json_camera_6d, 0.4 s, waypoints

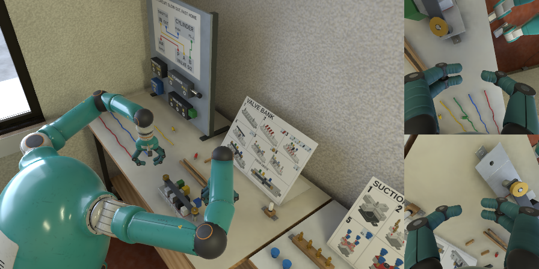R 62 258 1219, -2 79 61, -100 -6 5, 31, tips 0 -25 129, 12 23 130, -12 23 130. L -219 123 1378, 0 79 61, -97 14 -19, 30, tips 0 24 130, 12 -23 131, -12 -23 130. Base. Camera 1048, 1 -79 -61
{"right": {"position": [0.062, 0.258, 1.219], "rotation": [-0.071, 0.606, -0.792, -0.997, -0.058, 0.045], "gripper": 0.031, "thumb": [0.000, -0.025, 0.129], "index": [0.012, 0.023, 0.130], "middle": [-0.012, 0.023, 0.130]}, "left": {"position": [-0.219, 0.123, 1.378], "rotation": [0.235, 0.596, -0.768, -0.972, 0.141, -0.188], "gripper": 0.030, "thumb": [0.000, 0.024, 0.130], "index": [0.012, -0.023, 0.131], "middle": [-0.012, -0.023, 0.130]}, "base": [0.000, 0.000, 0.000]}

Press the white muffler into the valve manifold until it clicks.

{"right": {"position": [0.165, 0.253, 1.239], "rotation": [0.012, 0.605, -0.796, -1.000, -0.004, -0.017], "gripper": 0.031, "thumb": [0.000, -0.025, 0.129], "index": [0.012, 0.023, 0.130], "middle": [-0.012, 0.023, 0.130]}, "left": {"position": [-0.302, 0.075, 1.415], "rotation": [0.235, 0.595, -0.768, -0.972, 0.131, -0.196], "gripper": 0.031, "thumb": [0.000, 0.025, 0.129], "index": [0.012, -0.024, 0.131], "middle": [-0.012, -0.023, 0.130]}, "base": [0.000, 0.000, 0.000]}
